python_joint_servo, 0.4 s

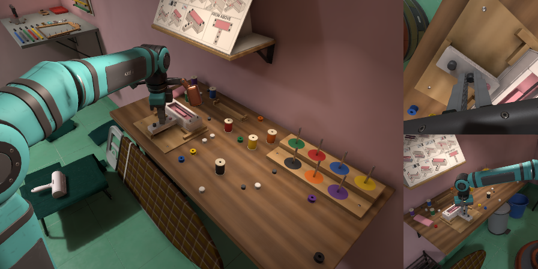R joints -31 4 100 0 76 73, 601 327 54, 0 0 -100, 67 74 0, 12. Camera 214 -334 588, 51 59 -63, 74 -67 -3
arm.servo_j([-0.543, 0.070, 1.749, 0.004, 1.319, 1.279])
arm.gripper.move(0.012)

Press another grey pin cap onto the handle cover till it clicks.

arm.servo_j([-0.542, 0.077, 1.766, 0.004, 1.301, 1.278])
arm.gripper.move(0.000)
